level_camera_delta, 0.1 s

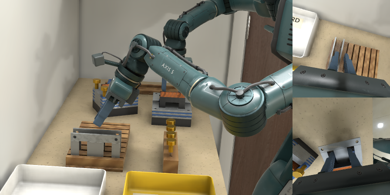R 105 486 1480, 0 100 0, 100 0 -5, 40. L -93 437 1113, -50 87 2, 3 0 100, 17. Base. Camera 553, 2 32 95, 100 -5 0

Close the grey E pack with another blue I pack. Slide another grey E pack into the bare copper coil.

R500501489500500500488 L500500500 B500500500
